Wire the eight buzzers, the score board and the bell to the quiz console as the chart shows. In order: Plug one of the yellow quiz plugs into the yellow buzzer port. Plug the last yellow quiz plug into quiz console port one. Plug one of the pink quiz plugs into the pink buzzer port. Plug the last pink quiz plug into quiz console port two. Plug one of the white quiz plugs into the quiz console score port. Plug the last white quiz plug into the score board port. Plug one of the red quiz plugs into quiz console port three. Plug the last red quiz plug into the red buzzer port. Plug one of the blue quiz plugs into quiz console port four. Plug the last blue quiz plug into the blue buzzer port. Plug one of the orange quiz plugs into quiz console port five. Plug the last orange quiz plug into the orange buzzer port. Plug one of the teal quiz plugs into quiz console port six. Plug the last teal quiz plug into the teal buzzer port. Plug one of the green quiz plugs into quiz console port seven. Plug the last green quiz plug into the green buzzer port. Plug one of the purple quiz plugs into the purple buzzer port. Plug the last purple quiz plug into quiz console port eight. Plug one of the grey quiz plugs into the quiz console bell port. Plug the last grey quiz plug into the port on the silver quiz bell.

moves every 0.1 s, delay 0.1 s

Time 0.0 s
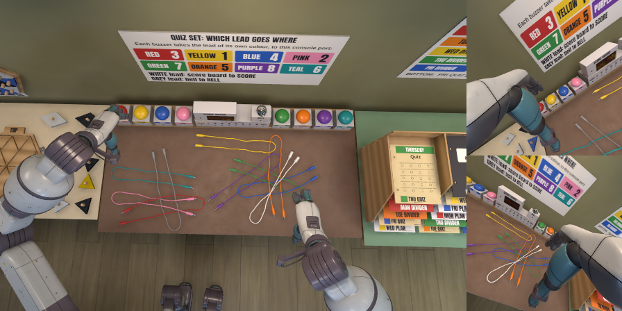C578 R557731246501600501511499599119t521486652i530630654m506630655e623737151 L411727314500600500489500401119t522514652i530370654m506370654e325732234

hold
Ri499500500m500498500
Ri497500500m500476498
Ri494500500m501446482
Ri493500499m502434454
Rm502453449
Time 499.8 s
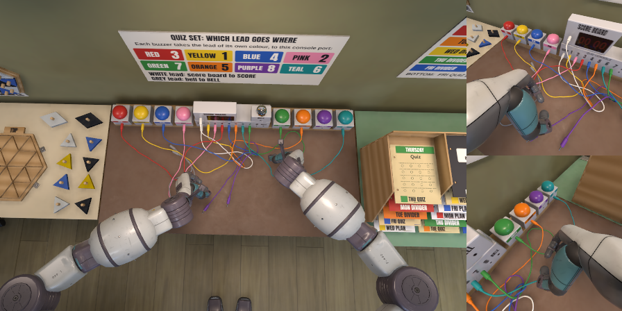C578 R549780307453585523586539532010t524536633i526580635m509554593e621702198 L474774270548588500559468426010t524464633i526420635m509445593e366702193

R489498492501480498500 L482477462503512510500
R489498492502480498500e508495495 L483480465503511509500e480483483
R489497492502481498500 L487484473502508508500
R489497492502481498500 L491489481502506506500
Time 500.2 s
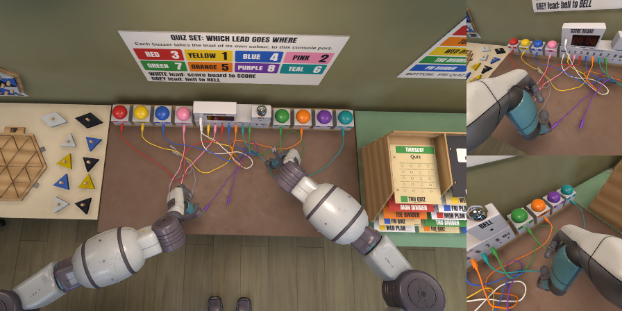C578 R545779304452587513577535554010t524536633i526580635m509554593e624700196 L468767259538592499552478418010t524464633i526420635m509445593e358695186

R490498492502480499500 L496495490
R490498493503480499500
R490498493503481499500e506495496
R489498493503481499500e505496497
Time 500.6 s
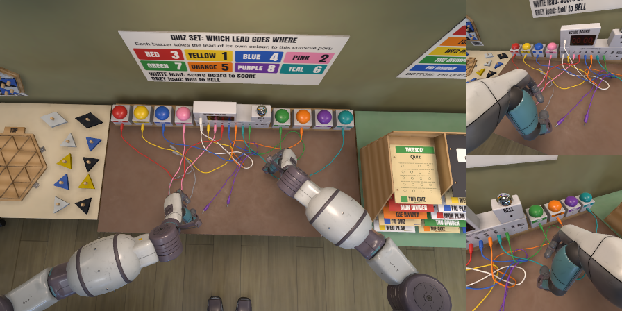C578 R540778300452588502558530576010t524536633i526580635m509554593e626699194 L467766256536593499550479416010t524464633i526420635m509445593e357694184

R489498493503480499500e505498496
R489500492502480499500e504501496
R489499492503480500500e504499497
R489501492503481500500
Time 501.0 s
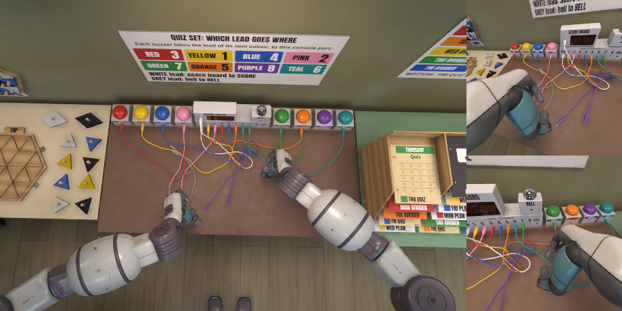C578 R536778296455589492534526590010t524536633i526580635m509554593e628698193 L467766256536593499550479416010t524464633i526420635m509445593e357694184

R490501492503481500500
R489500493503481501500
R489501493503480501500
R489503492503480501500
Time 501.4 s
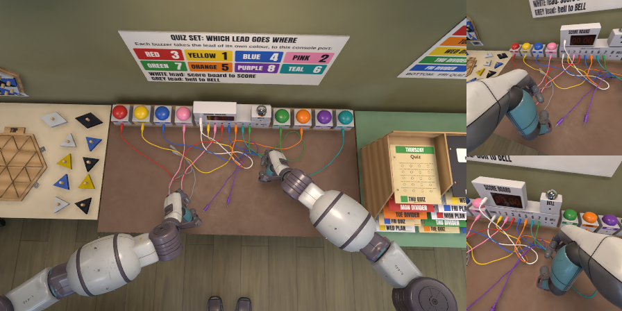C578 R532778293457589485512522597010t524536633i526580635m509554593e629700192 L467766256536593499550479416010t524464633i526420635m509445593e357695184

R489503492503480501500e499502500
R489504492502481501500e498502501
R489503493502481502500e497505501
R489504492502480502500e496509501
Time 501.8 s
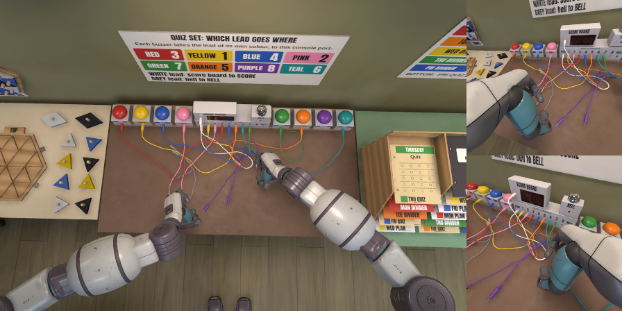C578 R527779289462590477482518597010t524536633i526580635m509554593e628701193 L467766256536593499550479416010t524464633i526420635m509445593e357694184

R490504493503480502500e496510501
R489504493503480502500e494511502
R489506492502481502500
R488505492502481502500
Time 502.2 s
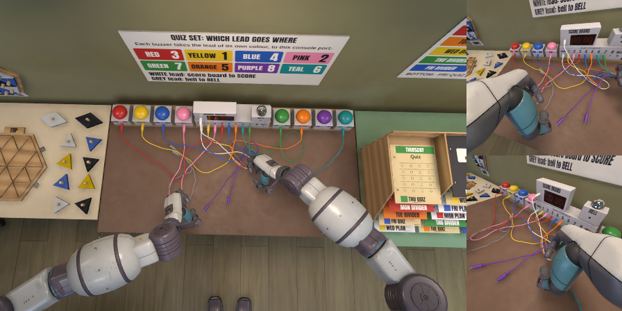C578 R523781286468590471456513589010t524536633i526580635m509554593e625705194 L467766256536593499550479416010t524464633i526420635m509445593e357694184

R489506492502480503500
R489507492502480503500
R489506493502480503500
R489506492502480503500
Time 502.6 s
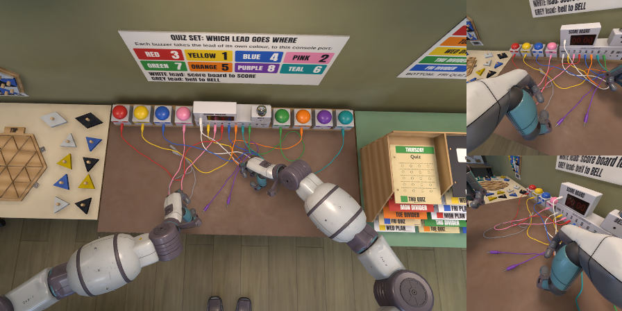C578 R519784282474590466432508573010t524536633i526580635m509554593e621712195 L467766256536593499550479416010t524464633i526420635m509445593e357694184

R489507492502481503500e484512508
R488506492501481503500e482510509
R489506493501480503500e480511510
R489507492501480503500e478513510
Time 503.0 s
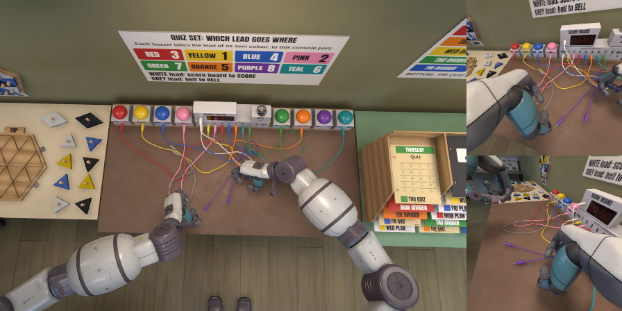C578 R515787279480590462415503552010t524536633i526580635m509554593e614717198 L467766256536593499550479416010t524464633i526420635m509445593e357694184

R487509491501481503500e478512510
R486511490500482503500e477511510
R486515489500486502500
R488514491500490501500
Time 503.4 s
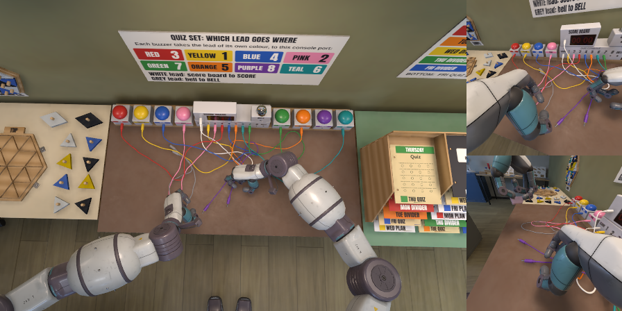C578 R510792275486590459405500532010t524536633i526580635m509554593e606722202 L467766256536593499550479416010t524464633i526420635m509445593e357695184

R492508495
R497504498499498500500
hold
hold
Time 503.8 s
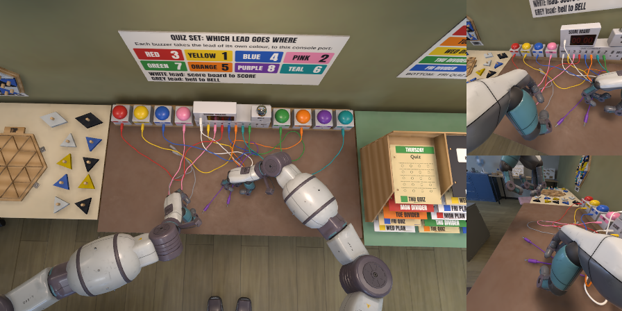C578 R508793274487590458404500528010t524536633i526580635m509554593e603724202 L467766256536593499550479416010t524464633i526420635m509445593e357694184

R500500500
R496504498500501500500
R489510494501502500500
R482517491501503500500
R480521490500504500500
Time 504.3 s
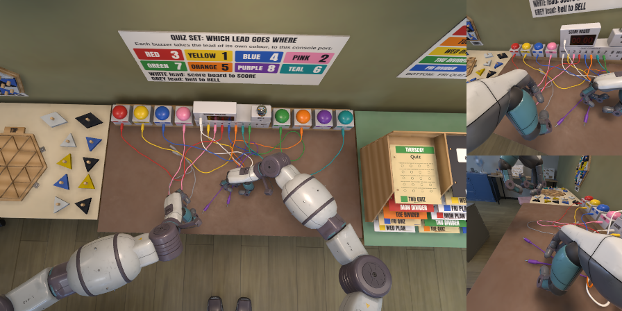C578 R505797272486590459405500531010t524536633i526580635m509554593e602726202 L467766256536593499550479416010t524464633i526420635m509445593e357695184

R483522492500504500500
R490521494e496507498
R495516495
R498510494 L500500500
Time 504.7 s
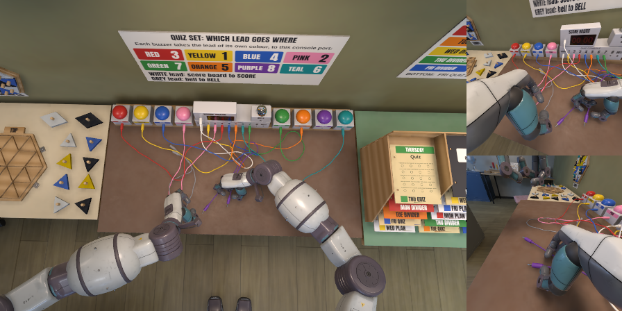C578 R500804269485590459406500534010t524536633i526580635m509554593e601729201 L467766256536593499550479416010t524464633i526420635m509445593e357694184

R498508491
R499506491
R500505493
hold
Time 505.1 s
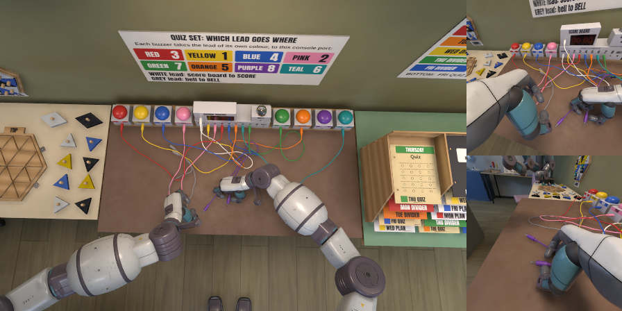C578 R499806266485590459406500534010t524537632i526580635m509554593e602730200 L467766256536593499550479416010t524464633i526420635m509445593e357694184

Rt500498501
R500505498
Rt500497502i499501501
hold
hold
